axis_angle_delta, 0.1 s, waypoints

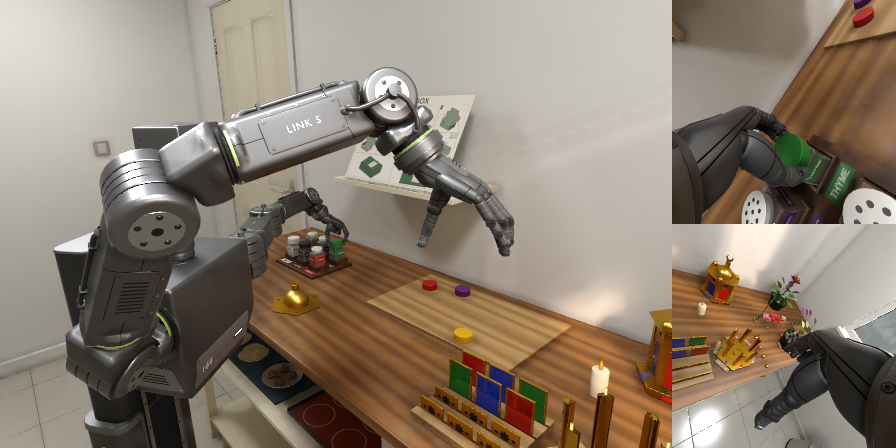R 568 -107 1299, 0 0 -100, 100 0 0, 81, tips 13 -10 103, 18 89 104, 3 90 105, -11 90 102, -24 88 86. L 113 836 951, 1 -1 -100, -87 -49 -1, 43, tips 19 -9 105, 20 -64 106, 5 -64 106, -8 -36 47, -19 -34 43. Base. Camera 570 -663 1491, -28 92 -29, 96 28 -5

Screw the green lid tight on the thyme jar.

right position: 0.0 0.0 0.0; rotation: 0.67 -0.73 -0.11 0.1
left position: 0.2 -0.2 1.5; rotation: -0.09 0.62 -0.78 0.3; gripper: 4.9; thumb: -0.2 0.3 0.0; index: 0.0 -0.5 0.0; middle: 0.0 -0.6 0.0; ring: 0.0 0.0 0.0; little: 0.1 0.0 0.0
base: 0.0 0.0 0.0
